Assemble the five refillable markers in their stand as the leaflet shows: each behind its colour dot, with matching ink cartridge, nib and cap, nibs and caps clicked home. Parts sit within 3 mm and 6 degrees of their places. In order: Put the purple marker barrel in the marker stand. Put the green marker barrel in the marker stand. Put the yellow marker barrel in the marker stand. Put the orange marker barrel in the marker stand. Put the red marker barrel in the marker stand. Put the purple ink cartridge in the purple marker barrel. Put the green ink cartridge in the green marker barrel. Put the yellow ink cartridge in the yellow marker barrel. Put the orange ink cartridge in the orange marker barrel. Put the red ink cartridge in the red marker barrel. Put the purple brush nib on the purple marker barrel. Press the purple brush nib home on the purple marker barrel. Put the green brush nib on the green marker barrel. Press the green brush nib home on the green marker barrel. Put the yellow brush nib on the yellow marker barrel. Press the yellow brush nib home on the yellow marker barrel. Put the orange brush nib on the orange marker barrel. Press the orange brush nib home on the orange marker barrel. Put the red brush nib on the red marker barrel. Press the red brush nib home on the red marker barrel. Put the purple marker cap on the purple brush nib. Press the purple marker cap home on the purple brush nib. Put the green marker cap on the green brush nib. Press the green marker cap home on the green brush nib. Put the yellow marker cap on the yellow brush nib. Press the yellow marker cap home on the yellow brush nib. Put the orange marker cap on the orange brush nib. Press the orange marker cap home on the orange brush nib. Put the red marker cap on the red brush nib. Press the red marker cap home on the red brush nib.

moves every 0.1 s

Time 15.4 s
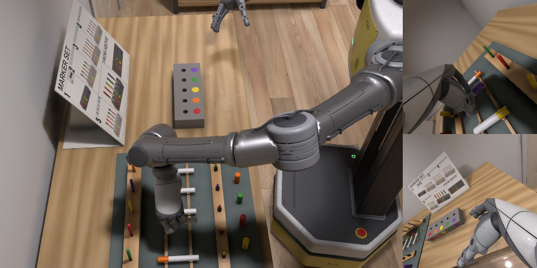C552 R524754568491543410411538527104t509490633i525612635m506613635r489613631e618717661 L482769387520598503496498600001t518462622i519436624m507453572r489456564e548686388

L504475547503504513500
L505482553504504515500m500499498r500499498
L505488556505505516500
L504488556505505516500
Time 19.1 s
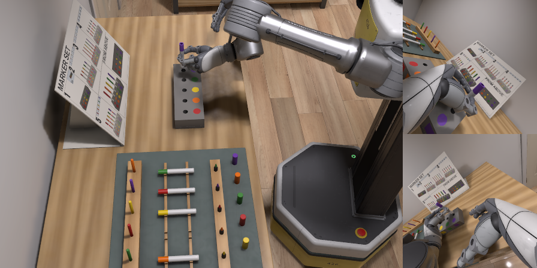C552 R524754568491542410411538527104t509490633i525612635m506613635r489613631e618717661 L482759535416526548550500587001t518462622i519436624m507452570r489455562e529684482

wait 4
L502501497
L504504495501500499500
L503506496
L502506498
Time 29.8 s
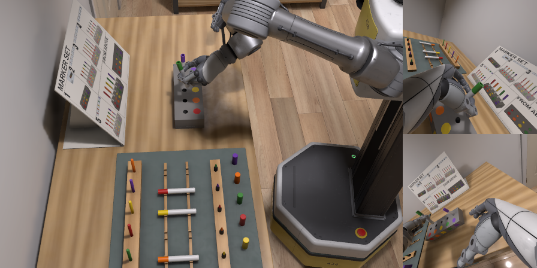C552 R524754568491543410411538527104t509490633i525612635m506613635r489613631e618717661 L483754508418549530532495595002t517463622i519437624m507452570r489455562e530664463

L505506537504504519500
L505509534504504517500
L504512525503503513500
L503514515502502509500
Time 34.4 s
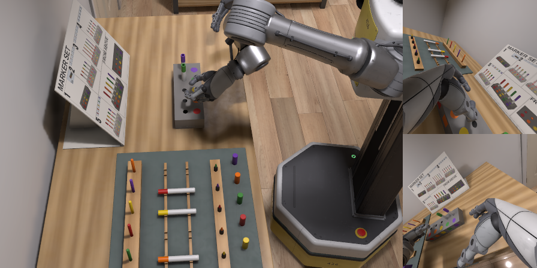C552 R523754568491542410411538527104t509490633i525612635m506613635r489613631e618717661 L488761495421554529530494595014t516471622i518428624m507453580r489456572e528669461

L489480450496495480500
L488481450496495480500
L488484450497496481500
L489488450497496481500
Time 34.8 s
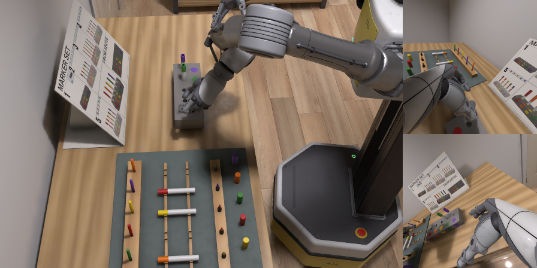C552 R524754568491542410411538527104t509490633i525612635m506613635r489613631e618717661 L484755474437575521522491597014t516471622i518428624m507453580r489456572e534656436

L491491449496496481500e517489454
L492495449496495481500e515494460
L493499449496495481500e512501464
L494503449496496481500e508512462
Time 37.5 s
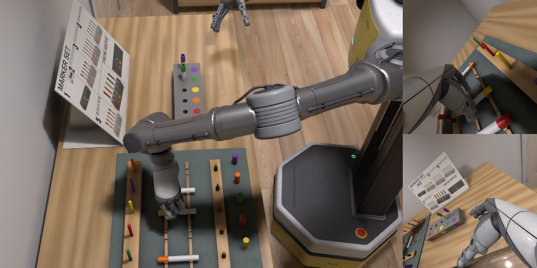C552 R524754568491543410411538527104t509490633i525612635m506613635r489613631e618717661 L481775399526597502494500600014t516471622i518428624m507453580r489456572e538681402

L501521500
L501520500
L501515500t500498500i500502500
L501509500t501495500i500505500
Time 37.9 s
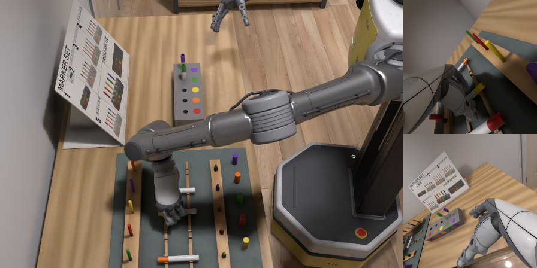C552 R523754568491543410411538527104t509490633i525612635m506613635r489613631e618717661 L481783399526596502494500600012t516470622i518429624m507453580r489456572e537686403

L501504500
Lt501495500i501505500
L501500500t501495500i501505500
Lt501495500i501505500
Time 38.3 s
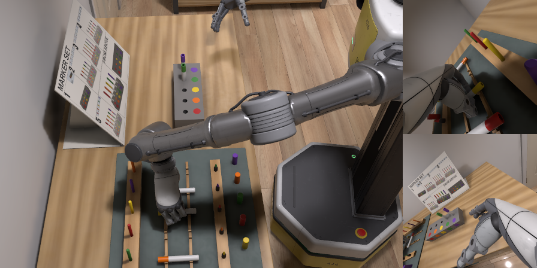C552 R524754568491543410411538527104t509490633i525612635m506613635r489613631e618717661 L481784399526597502494500600003t517464622i519435624m507453580r489456572e537687403

Lt500498500i500502500
Lt500498499i500503498m500500499r500500499
Lt500496498i500505497m500500497r500500497
L501498499t500496498m500500496r500500497
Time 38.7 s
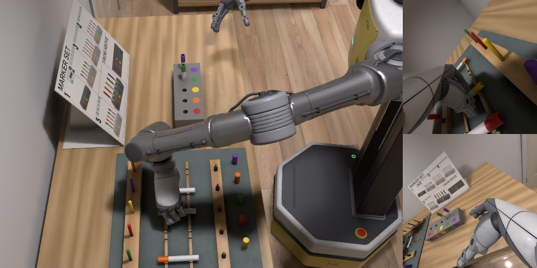C552 R523754568491543410411538527104t509490633i525612635m506613635r489613631e618717661 L481784399526597502494500600002t517463622i519436623m507453578r489456570e536687403

L501491500t500495499r500500497
L501481500t500495499m500500497r500500497
L501472502500500501500t500495499m500500497r500500497
L502466506501500503500m500500497r500500497
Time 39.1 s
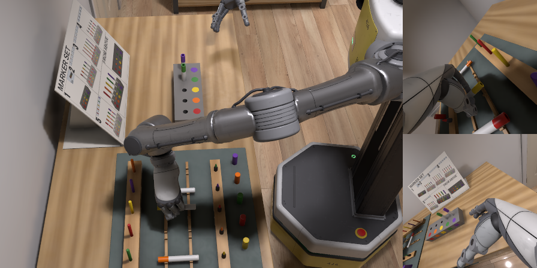C552 R523754568491543410411538527104t509490633i525612635m506613635r489613631e618717661 L481776399525597502494500600002t518463622i519436623m507453574r489456566e538683402

L504465519502502508500m500500497r500499497
L505467532502503513500
L505474542503504516500m500499498r500499497e509473500
L505481546503504518500e507477503
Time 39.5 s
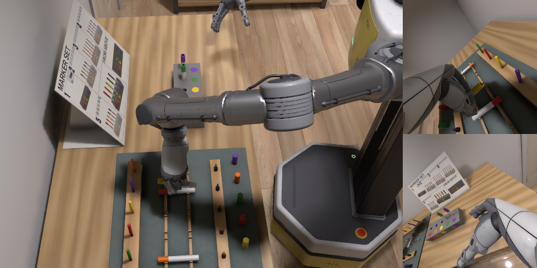C552 R524754568491543410411538527104t509490633i525612635m506613635r489613631e618717661 L481764413506600504499496600002t518463622i519436623m507452571r489455563e543671399

L506486548504504519500e504482505
L506488547504504519500
L506488546504504518500
L506488546504504518500
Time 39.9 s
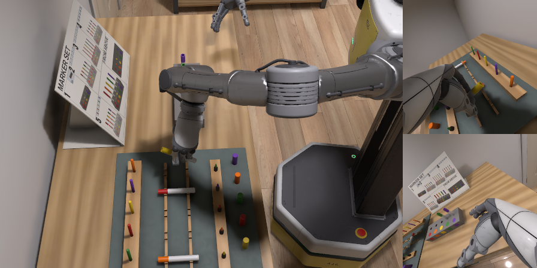C552 R524754568491543410411538527104t509490633i525612635m506613635r489613631e618717661 L482759433479597509506492600002t518463622i519436623m507452571r489455562e545664401

L505488547504505519500
L505489547504505519500
L506490546504504519500e490492526
L506492546504504519500
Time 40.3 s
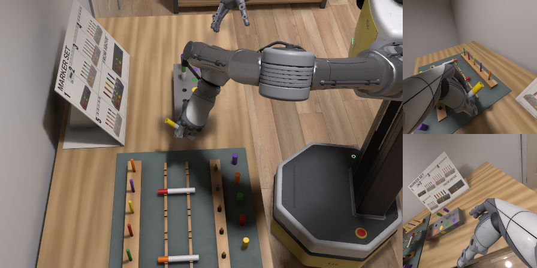C552 R524754568491543410411538527104t509490633i525612635m506613635r489613631e618717661 L482754453454587515515491598002t518463622i519436623m507452571r489455562e543660409

L505494547504504519500
L505495547504504519500
L505498547504504519500
L505500547504505519500
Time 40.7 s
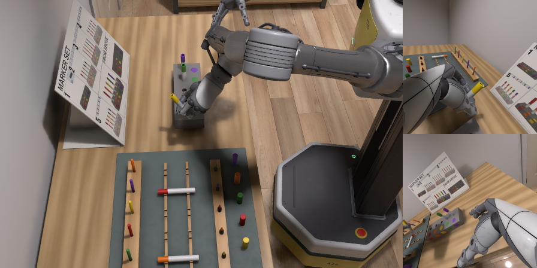C552 R524754568491543410411538527104t509490633i525612635m506613635r489613631e618717661 L483752473433571523524491597002t518463622i519436623m507452571r489455562e536660423

L504503547504505519500e482514552
L504504547504504520500
L504505547504504520500
L504506547503504519500
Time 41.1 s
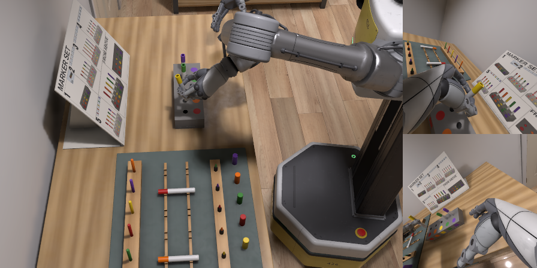C552 R524754568491543410411538527104t509490633i525612635m506613635r489613631e618717661 L483753493418549530532495595002t518463622i519436623m507452571r489455562e529667444

L504508545503504519500t500495498i501504499m500500499e492529557
L504510542504504518500e499523562
L504513531503503514500e502520552
L503514518502502509500e503517537
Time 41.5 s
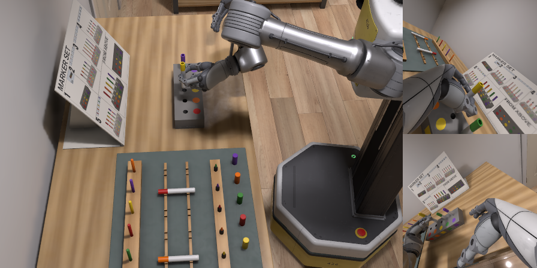C552 R524754569491542410411538527104t509490633i525612635m506613635r489613631e618717661 L483757509411529536537499593002t518462622i519436624m507452570r489455562e527676468

L502510506t499495498e502510519
Lt499495498
L500499499t499496499
Lt499496499
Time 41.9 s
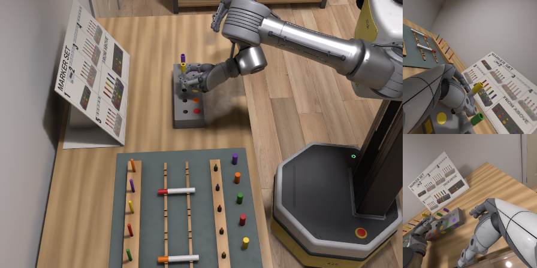C552 R524754568491543410411538527104t509490633i525612635m506613635r489613631e618717661 L483759510411527537538499593002t518462622i519436624m507452570r489455562e528678473

Lt499496499
Lt499495498
Lt499495498
L501499498t499495498
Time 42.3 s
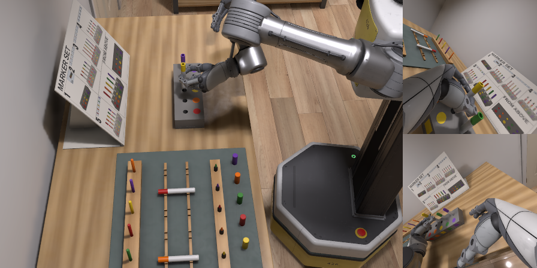C552 R524754568491543410411538527104t509490633i525612635m506613635r489613631e618717661 L483759511411527536538499593002t518462622i519436624m507452570r489455562e528678473

Lt499496499
Lt499496499
Lt499496499
L501500499t499495498
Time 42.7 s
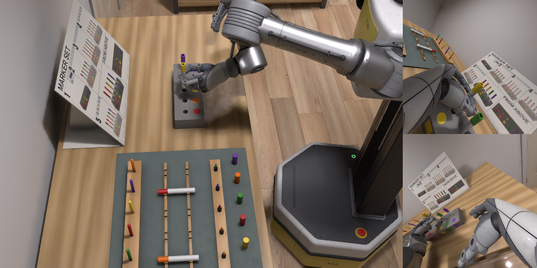C552 R524754568491542410411538527104t509490633i525612635m506613635r489613631e618717661 L483759510411527536538499593002t518462622i519436624m507452570r489455562e528678472

L501503499t499495498
L502506499499500500500t499495498
L501506499t499496499
L501506499t499496499
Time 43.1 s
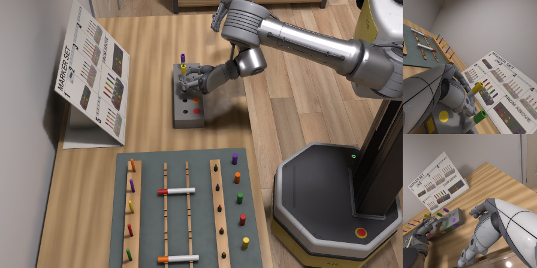C552 R524754568491542410411538527104t509490633i525612635m506613635r489613631e618717661 L483762510411528536538500593002t518462622i519436624m507452570r489455562e527680473

L501510499t499496499
L501515499t499496498
L501519499t499495498
L501518499t499495498
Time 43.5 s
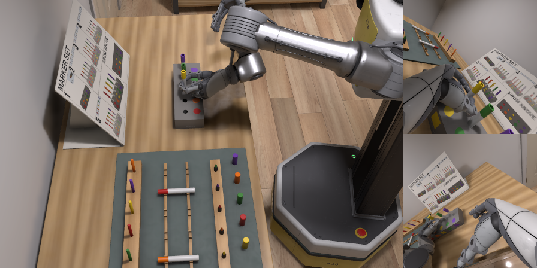C552 R524754568491543410411538527104t509490633i525612635m506613635r489613631e618717661 L483768511411528536538500593002t518462622i519436624m507452570r489455562e527686475

L501512498t499496499
Lt499496499
Lt499496499r500499500
L501501499t499496499
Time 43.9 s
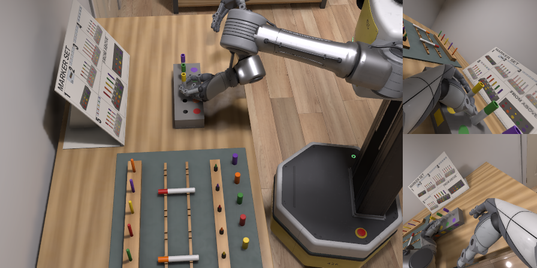C552 R524754568491542410411538527104t509490633i525612635m506613635r489613631e618717661 L483770510411528536538500593002t518462622i519436624m507452570r489454561e526688475

Lt499495499
L501503499t499495498
L501504499t499497499i500504499
L501505499t500499500i500501500
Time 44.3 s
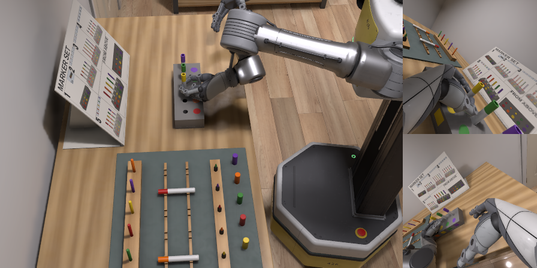C552 R524754568491542410411538527104t509490633i525612635m506613635r489613631e618717661 L483770511411528536538501593002t518463622i519436624m507452570r488454561e526688475

L501506498t500501500i500499500
hold
Lt500501500
Lt500501500i500499500
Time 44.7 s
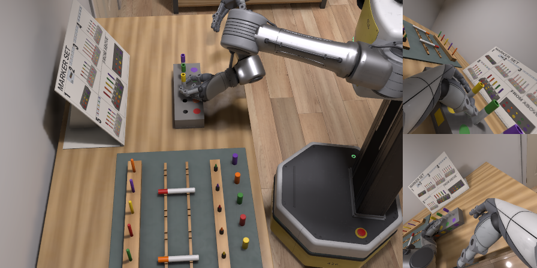C552 R524754568491542410411538527104t509490633i525612635m506613635r489613631e618717661 L483771511411529536538501593005t517464622i519434624m507452570r488454561e526688475

Lt500503500i500497500
Lt499506500i499494500m500501503r501500502
L503505498m500501506r501501505
L509502495m500500507r501501506
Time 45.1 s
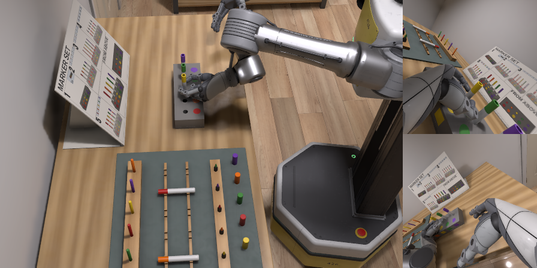C552 R524754568491542410411538527104t509490633i525612635m506613635r489613631e618717661 L484771511411529536538501593012t516469622i518429624m507453574r488456563e526688475

L517499491m500500506r501501511e502497506
L524494481502500499500m500500504r501500510e504486506
L525487473501499497500r501499509e503478498
L512481463500497492500m500500502r501499506
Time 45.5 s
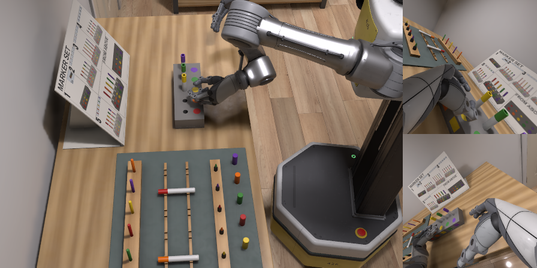C552 R524754568491542410411538527104t509490633i525612635m506613635r489613631e618717661 L492767503412532535537499593013t516470622i518428624m507453579r490456575e528683476

L498477456498496488500r500500499
L489476450497496485500r499500496e501458435
L486476448497496483500e508457430
L486477447497496482500e515458432
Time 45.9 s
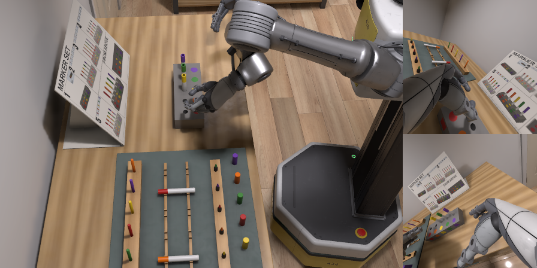C552 R523754568491542410411538527104t509490633i525612635m506613635r489613631e618717661 L489760485418550530532496595013t516470622i518428624m507453580r489456572e529666452

L488479447497496482500e520461438
L489483446497495482500e522471438
L490487445497495482500e523487429
L492493443497496482500e523499429
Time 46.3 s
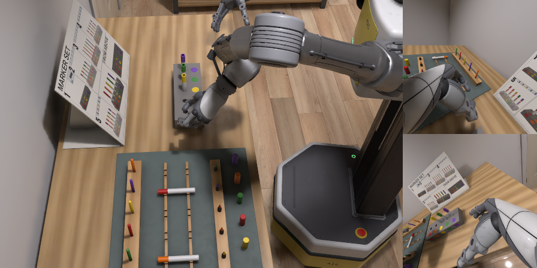C552 R524754568491542410411538527104t509490633i525612635m506613635r489613631e618717661 L484754460434572522523492597013t516470622i518428624m507453580r489456572e538654425

L494497441497496482500e523507435
L495501442496496482500e522511445
L497504443496496482500e520512455
L497506444497496483500e518516460
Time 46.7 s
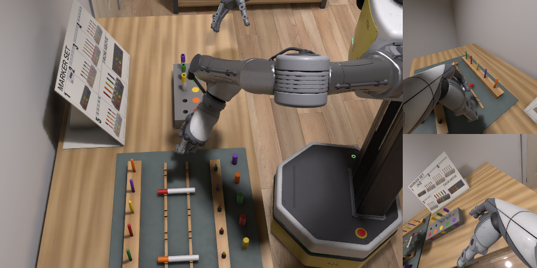C552 R524754568491543410411538527104t509490633i525612635m506613635r489613631e618717661 L483755436454587515515491598013t516470622i518428624m507453580r489456572e549657402

L497507443497496483500e516516466
L497508442497496483500e513513475
L497507443496496483500e509511482
L498507444496496483500e506517483
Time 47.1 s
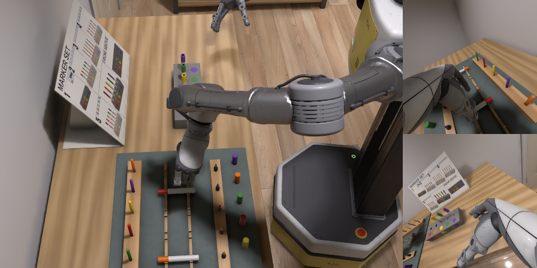C552 R524754568491543410411538527104t509490633i525612635m506613635r489613631e618717661 L483759412476597509507492599013t516470622i518428624m507453580r489456572e555662390

L498507445497496483500e502519487
L497508443497496483500
L497507444496496483500
L497508444496496483500
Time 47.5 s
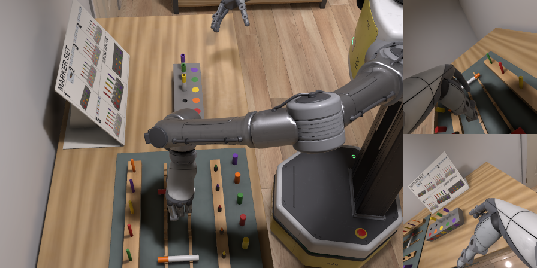C552 R524754568491543410411538527104t509490633i525612635m506613635r489613631e618717661 L483762389501600505499495600013t516470622i518428624m507453580r489456572e556669386

L497509445496497483500
L497512447496497484500
L498515452497497486500
L499519467497498490500
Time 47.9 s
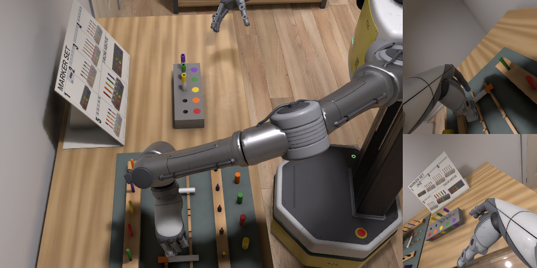C552 R523754568491543410411538527104t509490633i525612635m506613635r489613631e618717661 L483767370521598503494498600013t516470622i518428624m507453580r489456572e550678388

L500519482498499495500
L500512494
L501503499
hold
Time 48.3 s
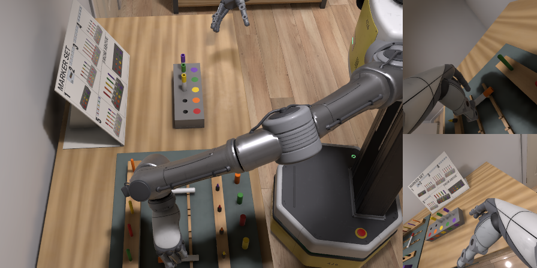C552 R523754568491543410411538527104t509490633i525612635m506613635r489613631e618717661 L483773365526597502493500600013t516470622i518428624m507453580r489456572e547683389

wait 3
L501499501
hold
hold
L501499501
hold
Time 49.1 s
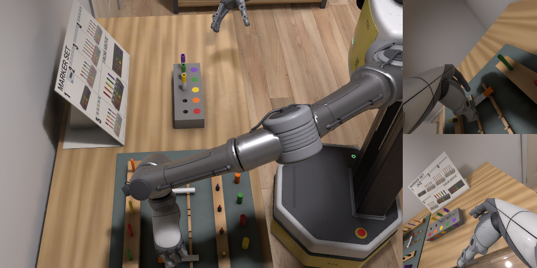C552 R524754568491543410411538527104t509490633i525612635m506613635r489613631e618717661 L483773365526597501494500600013t516470622i518428624m507453580r489456572e547683389

hold
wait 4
L502504499
L502510499
L501516499
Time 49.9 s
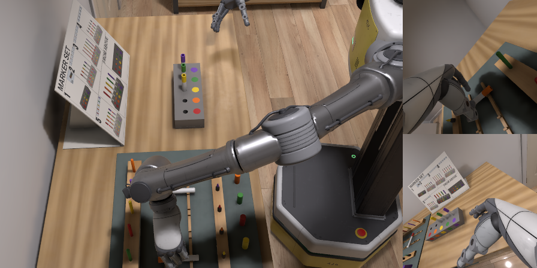C552 R524754568491543410411538527104t509490633i525612635m506613635r489613631e618717661 L483775365526597501493500600013t516470622i518428624m507453580r489456572e547684389

L501520499500500500500
L501519500
L501515500t500498500i500502500
L501509500t501495500i501506500
